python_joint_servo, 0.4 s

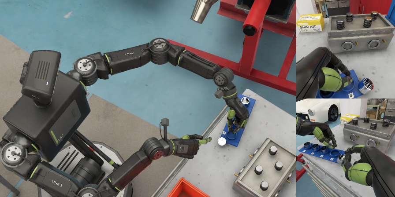R joints 75 -4 -66 73 -130 55 -109, 540 239 1018, -10 66 -75, 97 24 8, 0, tips 33 78 95, 29 109 121, 6 40 64, -10 38 59, -22 38 54. L joints 84 55 -76 58 109 -54 12, 647 367 987, 6 -56 -82, -99 -10 0, 0, tips 15 -41 125, 17 -55 126, 7 -44 74, -10 -41 66, -22 -39 60. Torso joints 372. Camera 884 -449 2719, -31 38 -87, 84 55 -5
right.servo_j([1.312, -0.061, -1.143, 1.280, -2.265, 0.952, -1.895])
right.gripper.move(0.000)
right.move_thumb(0.033, 0.078, 0.095)
right.move_index(0.029, 0.109, 0.121)
right.move_middle(0.006, 0.040, 0.064)
right.move_ring(-0.010, 0.038, 0.059)
right.move_little(-0.022, 0.038, 0.054)
left.servo_j([1.463, 0.960, -1.329, 1.012, 1.905, -0.936, 0.209])
left.gripper.move(0.000)
left.move_thumb(0.015, -0.041, 0.125)
left.move_index(0.017, -0.055, 0.126)
left.move_middle(0.007, -0.044, 0.074)
left.move_ring(-0.010, -0.041, 0.066)
left.move_little(-0.022, -0.039, 0.060)
torso.move(0.372)

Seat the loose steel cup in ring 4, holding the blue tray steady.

right.move_little(-0.022, 0.037, 0.055)
left.servo_j([1.521, 0.964, -1.389, 1.102, 1.767, -0.942, 0.320])
left.gripper.move(0.033)
left.move_thumb(0.015, -0.013, 0.125)
left.move_index(0.016, -0.080, 0.125)
left.move_little(-0.021, -0.039, 0.060)
